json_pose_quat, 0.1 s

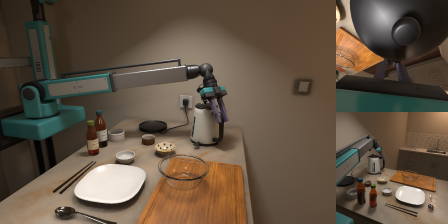R 975 140 158, 38 -40 -84, 73 68 1, 32. Camera 990 -885 488, -26 92 -28, 96 27 0
{"arm": {"position": [0.975, 0.140, 0.158], "rotation": [0.264, 0.384, 0.878, -0.112], "gripper": 0.032}}

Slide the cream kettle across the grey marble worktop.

{"arm": {"position": [0.975, 0.140, 0.159], "rotation": [0.260, 0.386, 0.877, -0.116], "gripper": 0.050}}
